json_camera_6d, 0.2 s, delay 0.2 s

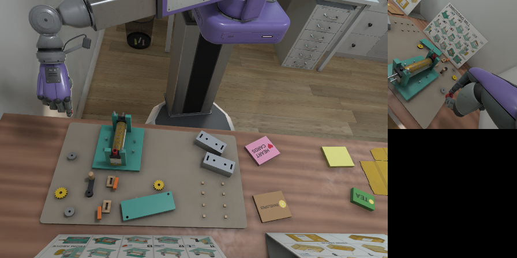R -351 -56 733, -18 56 81, 23 82 -52, 0, tips 15 39 121, 16 61 122, 7 32 72, -8 28 66, -17 31 57. Base. Camera 766, 18 -57 -81
{"arm": {"position": [-0.351, -0.056, 0.733], "rotation": [0.957, -0.091, 0.275, 0.228, 0.822, -0.522], "gripper": 0.000, "thumb": [0.015, 0.039, 0.121], "index": [0.016, 0.061, 0.122], "middle": [0.007, 0.032, 0.072], "ring": [-0.008, 0.028, 0.066], "little": [-0.017, 0.031, 0.057]}, "base": [0.000, 0.000, 0.000]}

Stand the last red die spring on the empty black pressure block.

{"arm": {"position": [-0.246, -0.069, 0.750], "rotation": [0.954, -0.130, 0.268, 0.257, 0.816, -0.517], "gripper": 0.000, "thumb": [0.017, 0.053, 0.116], "index": [0.018, 0.048, 0.118], "middle": [0.007, 0.032, 0.070], "ring": [-0.008, 0.029, 0.063], "little": [-0.016, 0.031, 0.057]}, "base": [0.000, 0.000, 0.000]}
